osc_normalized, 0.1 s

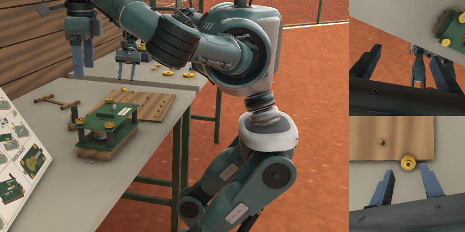R 470 -511 62, 4 52 -86, 99 9 10, 42. L 417 322 317, 0 0 -100, 0 -100 0, 80. Base. Camera 142 1269 559, 6 -93 -35, -100 -7 2

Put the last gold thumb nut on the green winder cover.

[0.001, 0.000, -0.006, -0.003, 0.011, -0.014, 0.23, 0.000, 0.000, 0.000, 0.000, 0.000, 0.000, -0.45, 0.000, 0.000, 0.000]
